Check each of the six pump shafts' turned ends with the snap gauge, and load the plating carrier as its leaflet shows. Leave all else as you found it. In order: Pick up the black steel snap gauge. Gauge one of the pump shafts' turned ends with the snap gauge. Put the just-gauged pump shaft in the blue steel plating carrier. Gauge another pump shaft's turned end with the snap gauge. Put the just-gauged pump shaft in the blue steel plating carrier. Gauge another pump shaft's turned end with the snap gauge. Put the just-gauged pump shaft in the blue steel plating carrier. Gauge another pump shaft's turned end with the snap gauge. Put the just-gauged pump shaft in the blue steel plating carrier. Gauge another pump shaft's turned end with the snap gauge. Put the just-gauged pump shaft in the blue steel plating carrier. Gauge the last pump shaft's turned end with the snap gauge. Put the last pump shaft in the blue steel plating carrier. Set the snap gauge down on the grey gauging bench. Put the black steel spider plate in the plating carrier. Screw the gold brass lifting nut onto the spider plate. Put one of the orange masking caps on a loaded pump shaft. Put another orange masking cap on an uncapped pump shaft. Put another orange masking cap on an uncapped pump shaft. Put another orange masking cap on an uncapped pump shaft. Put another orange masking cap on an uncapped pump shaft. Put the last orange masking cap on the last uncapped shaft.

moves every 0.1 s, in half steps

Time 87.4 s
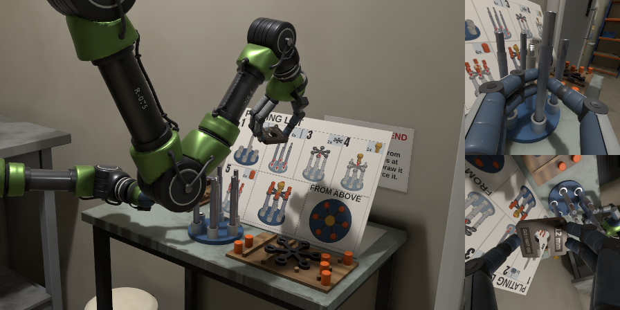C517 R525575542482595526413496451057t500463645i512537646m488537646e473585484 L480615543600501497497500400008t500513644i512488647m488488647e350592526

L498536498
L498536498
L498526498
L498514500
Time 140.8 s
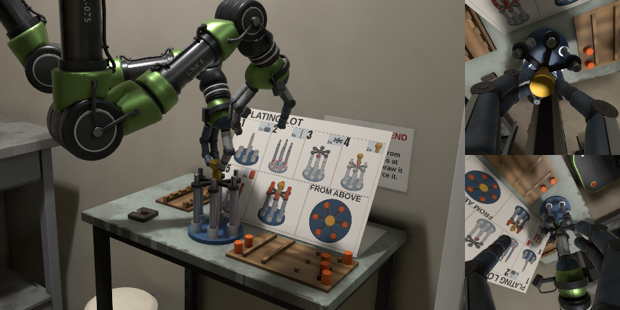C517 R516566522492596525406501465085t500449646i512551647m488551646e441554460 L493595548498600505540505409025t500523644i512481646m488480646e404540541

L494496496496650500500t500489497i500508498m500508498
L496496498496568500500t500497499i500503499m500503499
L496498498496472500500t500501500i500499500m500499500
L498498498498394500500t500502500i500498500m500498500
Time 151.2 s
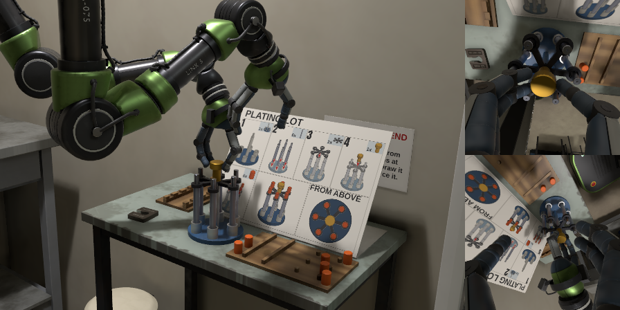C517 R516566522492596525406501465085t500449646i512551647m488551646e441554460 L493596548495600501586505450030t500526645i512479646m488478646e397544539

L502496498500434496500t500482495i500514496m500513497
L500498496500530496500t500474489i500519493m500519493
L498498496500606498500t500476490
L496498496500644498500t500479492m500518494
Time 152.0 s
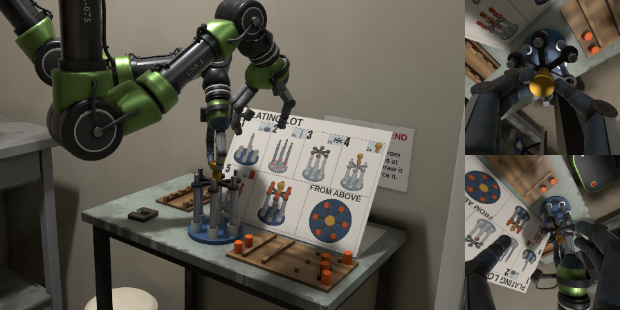C517 R516566522492596525406501465085t500449646i512551647m488551646e441554460 L494596548499600505508505400025t500522644i512481646m488480646e407538542

L494496498496568500500t500496499i500503499m500503499
L496498498498472500500t500501500i500499500m500499500
L498498498498394500500t500502500i500498500m500498500
L498498500500354500500t500502500i500498500m500498500
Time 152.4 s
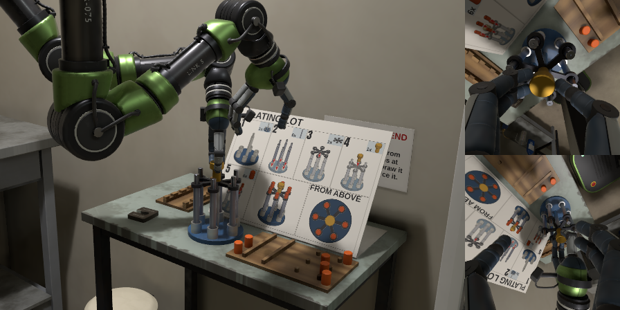C517 R516566522492596525406501465085t500449646i512551647m488551646e441554460 L493596548499600504516504401029t500525644i512479646m488478646e408537542

L498496500498340500500
L500496500498334498500t500501501m500499501
L500496500498334496500t500496500i500503500m500503500
L502498500500350496500t500490497i500507498m500507498
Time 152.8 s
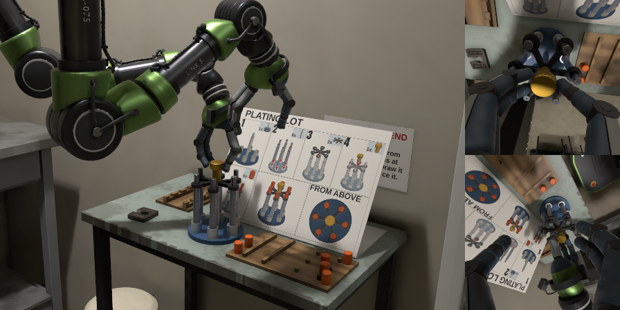C517 R516566522492596525406501465085t500449646i512551647m488551646e441554460 L493596548495600501586505450029t500526645i512480646m488478646e398544539

L502496498500432494500t500481494i500514496m500514496
L500498496500528496500t500480492i500515495m500514495
L498496496500606496500t500483494
L496496496500646498500t500488496i500512496m500510497
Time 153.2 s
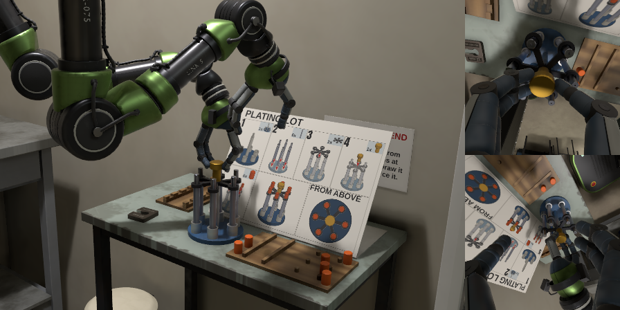C517 R516566522492596525406501465085t500449646i512551647m488551646e441554460 L493596548496600502582505442025t500523644i512481646m488480645e396545538

L496496496498660498500t500489497i500510497m500509498
L496496496496666498500t500487496i500511496m500510497
L494496496496666500500t500486495i500512496m500511497
L494496496496658500500t500485495
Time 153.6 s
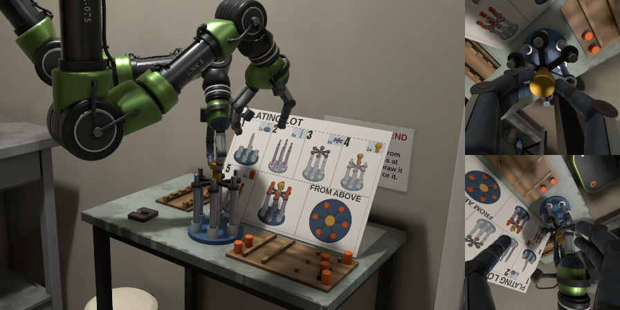C517 R516566522492596525406501465085t500449646i512551647m488551646e441554460 L493596548499600505508505400025t500523644i512481646m488481646e407538542

L494496496496616500500t500486496
L494496496496568502500m500510497
L494496498498530502500t500490497i500510497m500508497
Lt500489497m500509497
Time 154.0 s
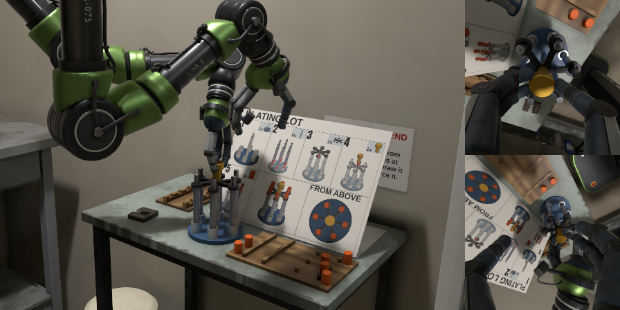C517 R516566522492596525406501465085t500449646i512551647m488551646e441554460 L493596548500600503468503405025t500523645i512481646m488480646e414533543

hold
Lt500490497
L496496498500492500500t500492498i500508498m500507498
L496496498500450500500t500497499i500503499m500502499
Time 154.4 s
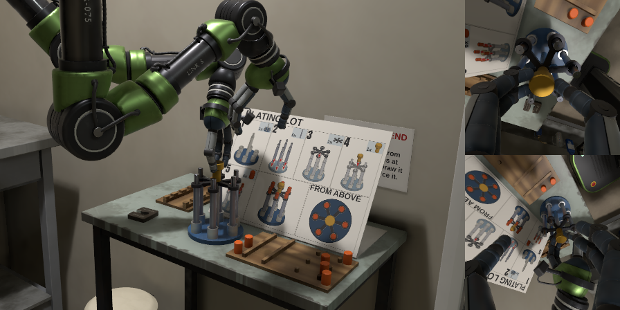C517 R516566522492596525406501465085t500449646i512551647m488551646e441554460 L493596548500600503469503405026t500523645i512480646m488480646e414533543

L498498498500402498500t500501500i500499500m500499500
L498498500500362498500t500502500i500498500m500498500
L498498500500342498500t500503500i500497500m500498500
L498496500498334498500
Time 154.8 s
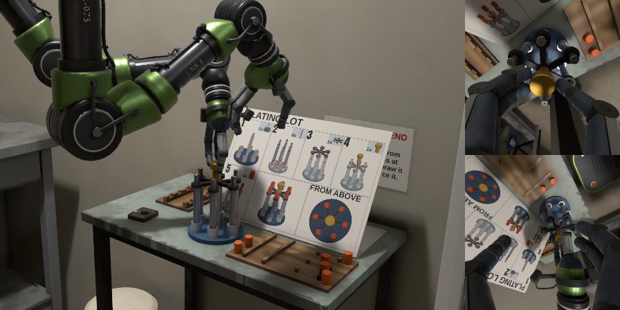C517 R516566522492596525406501465085t500449646i512551647m488551646e441554460 L493596548497600504536505407031t500526645i512478646m488477646e406539542

L500496500498332498500t500498500i500501500m500501500
L502496500498332496500
L502496500500348496500t500501500
L502496498500430494500t500494498i500504499m500504499
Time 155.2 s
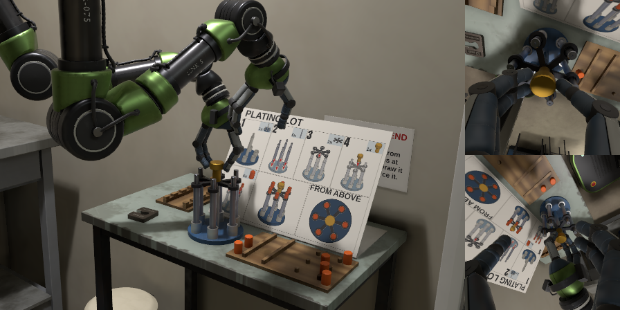C517 R516566522492596525406501465085t500449646i512551647m488551646e441554460 L493596548494600501594506466031t500526645i512479646m488478646e396545538

L500496498500528494500t500485495i500511497m500510497
L498498498500606496500t500477491i500517494m500516494
L498498498498644498500t500478491i500518493m500516494
L498496498498660498500t500479492i500517494m500515495
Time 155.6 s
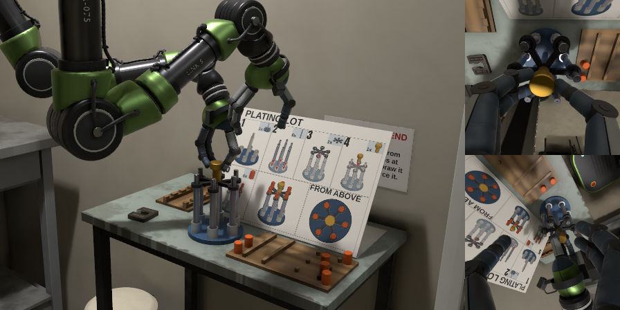C517 R516566522492596525406501465085t500449646i512551647m488551646e441554460 L493596548496600503568505427024t500522644i512481646m488481645e398544539

L496496498496666498500t500481493i500515494
L496496498496668498500t500482494i500515495m500513496
L496496498496652500500t500487496i500511496m500510497
L496496498496570500500t500495499i500504499m500503499
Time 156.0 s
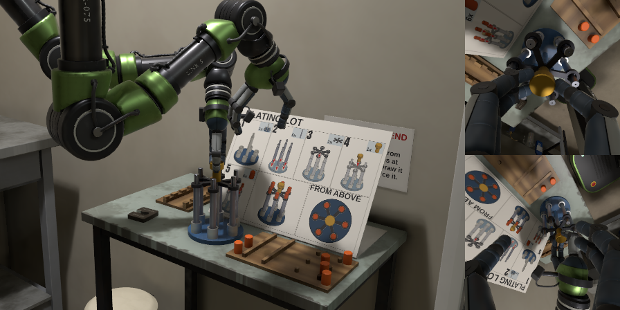C517 R516566522492596525406501465085t500449646i512551647m488551646e441554460 L493596548500600504490504401025t500523644i512481646m488481645e409537543

L498496498498474500500t500501500i500499500m500499500
L498496498498394500500t500502500i500498500m500498500
L500496498500356500500i500498500
L498498500498340500500
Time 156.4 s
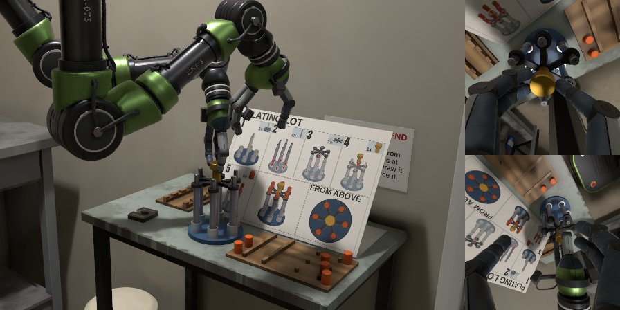C517 R516566522492596525406501465085t500449646i512551647m488551646e441554460 L493596548497600504537505407030t500525644i512478646m488478646e406539542

L498498500498336498500t500501501m500499501
L500498500498334498500t500497500i500504499m500502500
L500498500500350496500t500491498i500508498m500506499
L500496498500434496500t500482494i500514496m500513496
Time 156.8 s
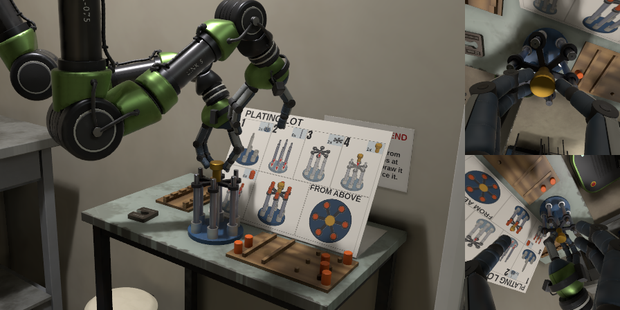C517 R516566522492596525406501465085t500449646i512551647m488551646e441554460 L493596549495600501594505466027t500524645i512481646m488479646e396545538

L498498496500530496500t500481493i500514495m500514495
L498498496500606496500t500485495i500512496m500512496
L498496496498644498500
L496496496498660498500t500487496i500511497m500511497
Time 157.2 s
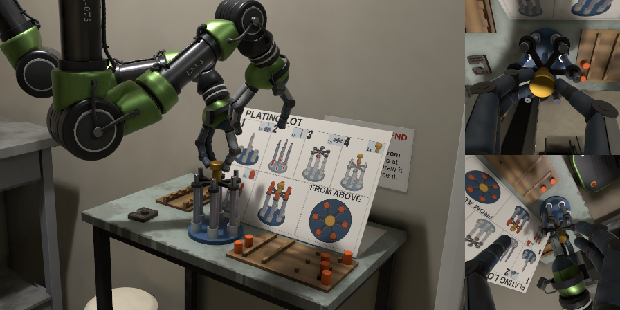C517 R516566522492596525406501465085t500449646i512551647m488551646e441554460 L493596548496600503568505427025t500523644i512481646m488480646e398544539

L496496496496666498500m500510497
L494496496496668498500t500488496i500510497
L494496496496650500500t500491497i500508498m500507498
L496496498496568500500t500497499i500503499m500502499
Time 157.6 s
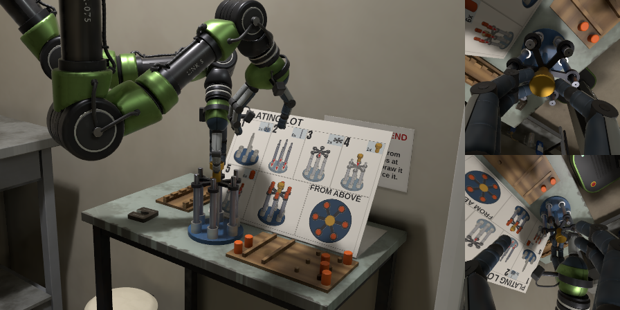C517 R516566522492596525406501465085t500449646i512551647m488551646e441554460 L493596548500600504490504401026t500523644i512481646m488480646e410536543

L496496498498472500500t500501500i500499500m500499500
L498496498498394500500t500502500i500498500m500498500
L498498500500354500500t500502500i500498500
L498498500498340500500m500499500
